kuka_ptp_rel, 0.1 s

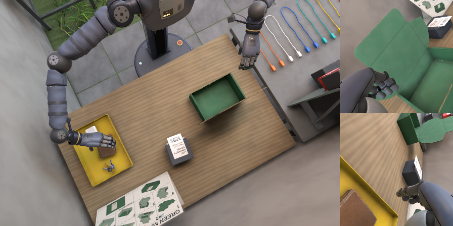R joints 41 81 -49 57 136 -72 -129, 492 -606 107, 50 -6 -86, 16 99 3, 96, tips 15 -12 123, 21 105 124, 4 106 125, -13 107 121, -28 104 102. L joints 86 72 -81 134 64 -56 40, 465 185 223, 16 -9 -98, -85 50 -18, 68, tips 15 -5 124, 21 -88 125, 4 -88 125, -12 -88 122, -28 -89 109. Torso joints 675. Base. Camera 658 -304 1174, -14 7 -99, 48 88 0

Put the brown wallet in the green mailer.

R: PTP_REL {A1 0.09, A2 -0.09, A3 0.06, A4 -0.27, A5 -0.10, A6 -0.20, A7 -0.08}
L: GRIP(67.4)
